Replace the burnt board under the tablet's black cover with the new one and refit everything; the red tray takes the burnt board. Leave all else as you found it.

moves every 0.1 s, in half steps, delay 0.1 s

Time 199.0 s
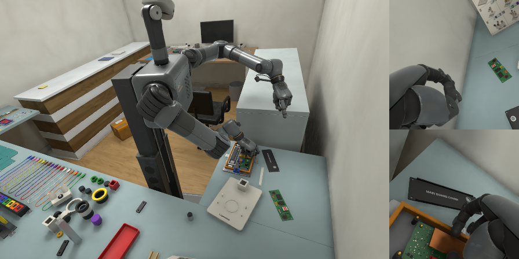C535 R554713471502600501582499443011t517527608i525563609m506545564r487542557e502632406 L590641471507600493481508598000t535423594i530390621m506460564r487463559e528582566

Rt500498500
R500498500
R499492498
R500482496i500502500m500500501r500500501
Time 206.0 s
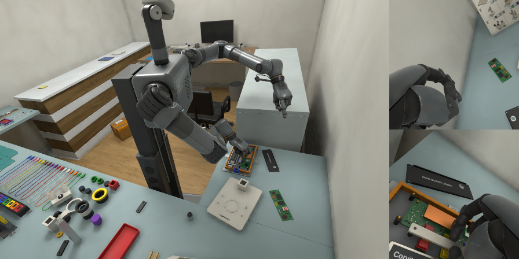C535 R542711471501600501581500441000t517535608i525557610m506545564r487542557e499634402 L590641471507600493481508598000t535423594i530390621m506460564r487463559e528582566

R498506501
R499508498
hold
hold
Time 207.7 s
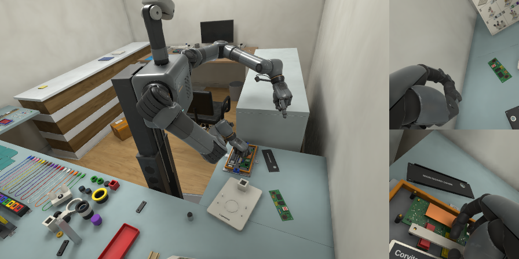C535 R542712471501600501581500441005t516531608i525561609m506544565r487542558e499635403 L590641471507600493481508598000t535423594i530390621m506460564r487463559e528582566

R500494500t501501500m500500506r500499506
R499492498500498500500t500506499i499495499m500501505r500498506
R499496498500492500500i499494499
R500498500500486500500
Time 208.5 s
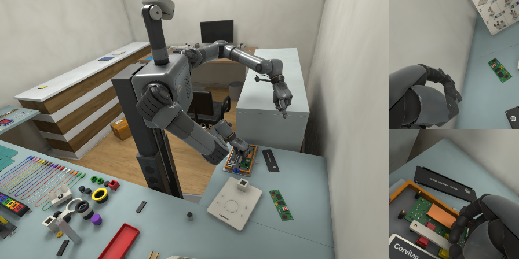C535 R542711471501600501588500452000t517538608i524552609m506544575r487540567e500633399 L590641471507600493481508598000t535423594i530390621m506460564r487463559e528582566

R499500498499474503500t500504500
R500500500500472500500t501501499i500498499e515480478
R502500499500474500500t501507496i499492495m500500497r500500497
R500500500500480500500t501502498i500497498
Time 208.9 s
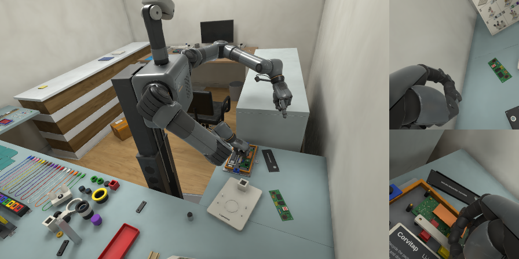C535 R542711471500600501596500470000t517539608i524551609m506544575r487540567e503630395 L590641471507600493481508598000t535423594i530390621m506460564r487463559e528582566

R499500498500482500500m500500497r500500497
R499500498500484500500t501501500m500500497r500500497
R500500500500484500500m500500497
R502500499500486500500r500501498
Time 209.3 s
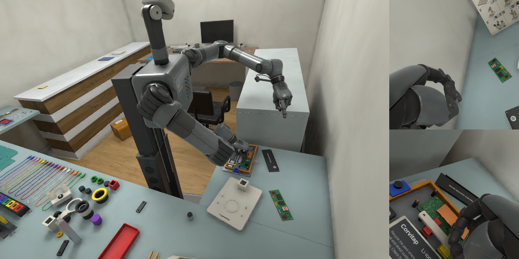C535 R542711471500600501599500484000t517539607i524550608m506544570r487540563e504628392 L590641471507600493481508598000t535423594i530390621m506460564r487463559e528582566

Rt501502499
hold
hold
R498506501
R498512501t500501499
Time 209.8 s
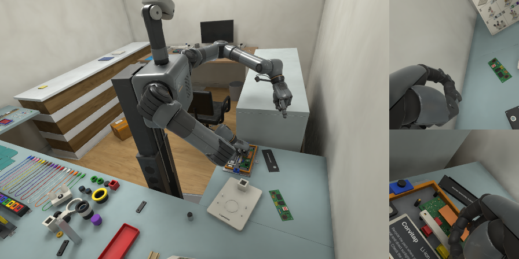C535 R543711471500600501599500488000t517539607i524550608m506544569r487541561e505627391 L590641471507600493481508598000t535423594i530390621m506460564r487463559e528582566

R498512501501504502500i500499499
R497516499501508502500t502512494i499490493
R497520499500510500500t505522487i499481485m500500499
R497522499500510500500t507527481i498476479m500500498r500501498
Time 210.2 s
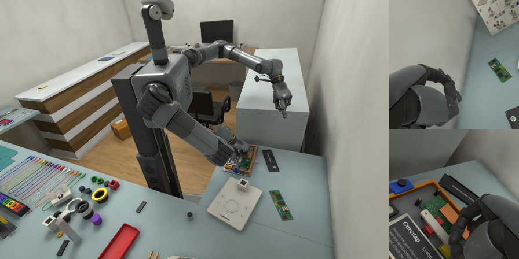C535 R542712471500600502599501485000t516540606i524549607m506544569r487541561e504628391 L590641471507600493481508598000t535423594i530390621m506460564r487463559e528582566

R496526500498512501500t507525483i498477480m500500497r500500497e495510516
R496528497496512502500t509522486i499480484m500500497r500501497
R490524499499510503500t503491508i501511509m500499500r500500501
R487526498499510503500t507514493i499489493m500500501r500500501
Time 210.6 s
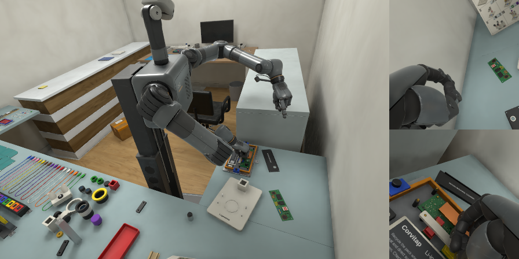C535 R543714471501600502597499477000t514552599i523538599m506544566r487541559e503629394 L590641471507600493481508598000t535423594i530390621m506460564r487463559e528582566

R488528500t507513494i499490493m500501500r500501500
Rt503490507i501510508m500500502r500500501
Rt503490507m500499504r500499504
Rm500499506r500498505
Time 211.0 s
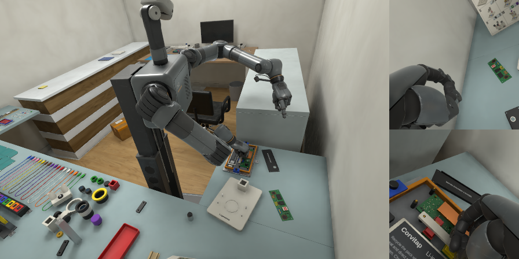C535 R543714471502600502596499473000t514553600i523540600m506545567r487542559e503630395 L590641471507600493481508598000t535423594i530390621m506460564r487463559e528582566

R492528498t507514493i499487491m500500504
R494522497497494504500t507512495i499489493m500501500r500500499
R495516498497488504500t503490507i500509508m500501498r500500497
R496508497498482505500i501510508m500500501r500500499
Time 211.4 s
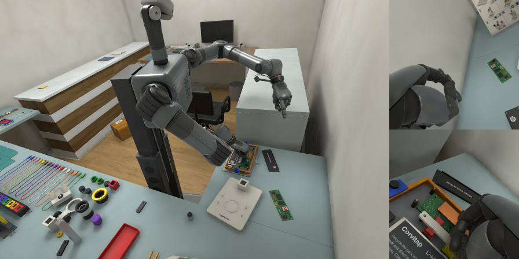C535 R543714471502600502597499475000t514553601i523540601m506543570r487540564e503630395 L590641471507600493481508598000t535423594i530390621m506460564r487463559e528582566

R498498496499478503500m500500503r500500502
R496492497498484501500m500500505r500500504
R497488499
R500484500m500500503r500500502
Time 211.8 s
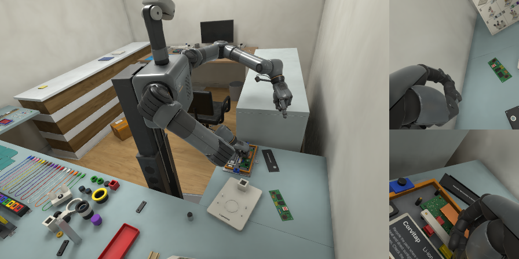C535 R543713471500600501599500488000t514550603i524543605m506544571r487540564e505628391 L590641471507600493481508598000t535423594i530390621m506460564r487463559e528582566

R504480498
R518476495501502502500r500500501e512482493
R540474489501504502500i501507503e518478495
R565482485500504500500t501485507i501514506e516480500
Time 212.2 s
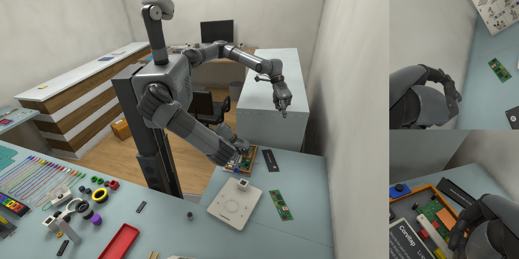C535 R544708470499600502599501487000t514550603i524543606m506543573r487540566e506625390 L590641471507600493481508598000t535423594i530390621m506460564r487463559e528582566

R581494481498506501500t502472510i503528509e515484506
R590496480499506503500t501464510i503536510e516484512
R591500479501506502500t503468507i503530506m500500501e515486515
R592502477500506500500t502482501e514488522
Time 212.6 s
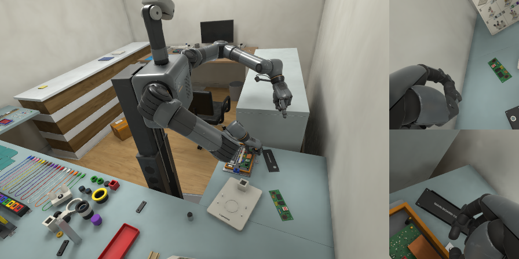C535 R560706466498600501599502484011t515528612i526567614m506544574r487540566e510621391 L590641471507600493481508598000t535423594i530390621m506460564r487463559e528582566

R584508479500506500500t502492500e511492528
R565520485502506499500e506500531
R541532491502504499500i500501500
R519532494
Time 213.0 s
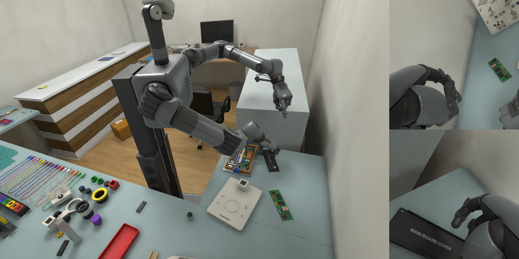C535 R578708462497600502598503479036t517510613i527582615m506544575r487540566e512620397 L590641471507600493481508598000t535423594i530390621m506460564r487463559e528582566

R505524497
R500512500
hold
hold
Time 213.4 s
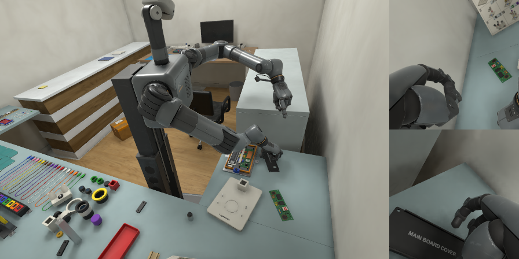C535 R581714461498600502598503478036t517510614i527582615m506544575r487540566e511622400 L590641471507600493481508598000t535423594i530390621m506460564r487463559e528582566

R498506501500502500500
R499512498
R499512498
R499512498499500498500
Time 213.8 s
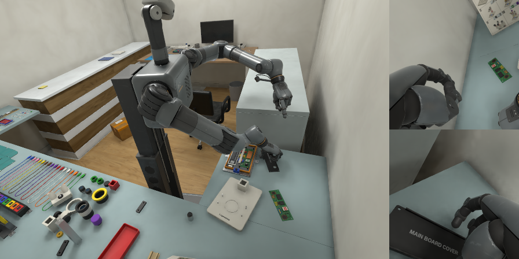C535 R581715461498600502597503477036t517510614i527582615m506544575r487540566e510623401 L590641471507600493481508598000t535423594i530390621m506460564r487463559e528582566

R500510500
R502508499
hold
hold
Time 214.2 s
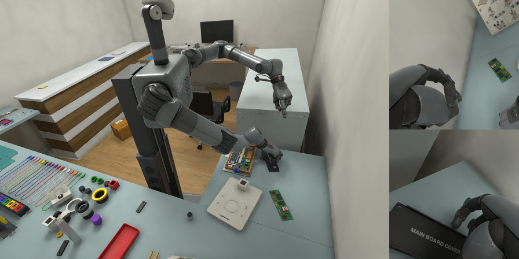C535 R581717461499600501597502477036t517510614i527582615m506544575r487540566e510624403 L590641471507600493481508598000t535423594i530390621m506460564r487463559e528582566

Rt500503496i500498496
Rt500505494i500496494
hold
R498500501t500500499i500495498
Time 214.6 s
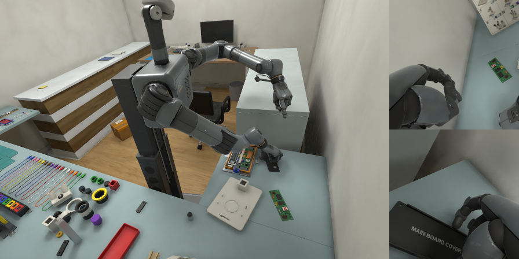C535 R581717461499600501597502477031t517514609i527579610m506544575r487540566e510624403 L590641471507600493481508598000t535423594i530390621m506460564r487463559e528582566

Rt500503500
Rt500504501m500500498r500500499
Rt501506499i500496499m500500497r500500498
Rt501507499i500495499r500500497
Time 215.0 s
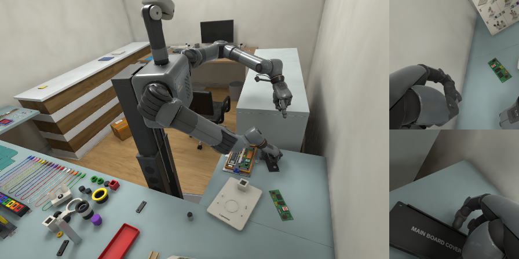C535 R581717461499600501597502477031t517514610i527578610m506544574r487540566e510624403 L590641471507600493481508598000t535423594i530390621m506460564r487463559e528582566

Rm500500497
Rt501508498i500494498r500500498
Ri500493498m500500498
Rt501509498i500492498r500501499
R500494500
R500486500t500510498i499491497m500500499r500501499
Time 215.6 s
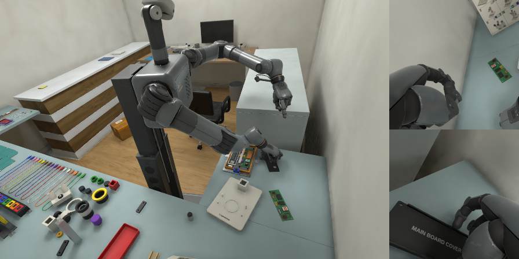C535 R581717461499600501597502477030t517514609i527578610m506544570r487541563e510624403 L590641471507600493481508598000t535423594i530390621m506460564r487463559e528582566

R500472500500502500500
R497460499500504500500t501511498i499489497m500500499r500500499
R487454501500508500500e512480477
R471452505500514500500t502513497i499488496m500500499r500500499
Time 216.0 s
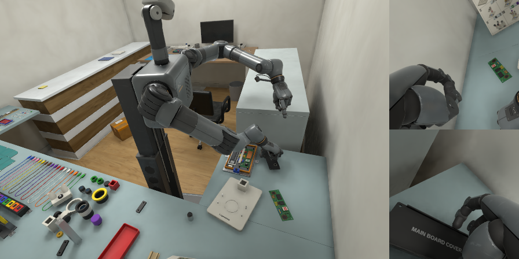C535 R581712461499600501597502476030t516514609i527578610m506544569r487542562e511622399 L590641471507600493481508598000t535423594i530390621m506460564r487463559e528582566

R450460509500520500500
R431472511499522503500t502514497i499487496m500500499r500500499
R418486513499524503500e486516492
R413496512500524500500t502515496i499485495m500501499r500500499e483522498
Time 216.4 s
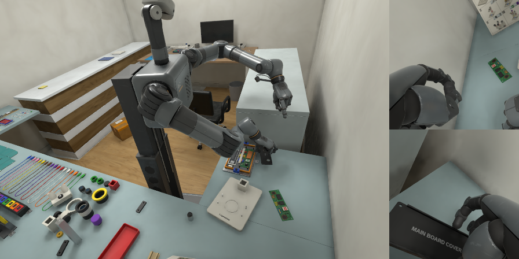C535 R571703463498600502593502463030t517514609i527578610m506544568r487542561e511621395 L590641471507600493481508598000t535423594i530390621m506460564r487463559e528582566

R417502511500522500500e481526503
R426504511498520501500t502517496i499484494m500500499r500500499e480526509
R444512510498516501500e482524512
R461520508500512500500t502518496i499483494m500500499r500501499e484520513
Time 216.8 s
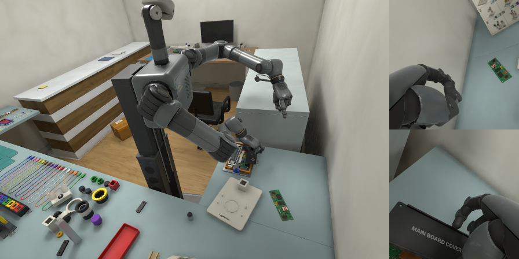C535 R553702465499600502585502448030t517515609i527578610m506544567r487541560e507626395 L590641471507600493481508598000t535423594i530390621m506460564r487463559e528582566

R479524503501508502500
R494520501499504503500t502519495i498481493m500500499r500501499
hold
R500502500500500500500t502521495i498480493m500500499r500500499
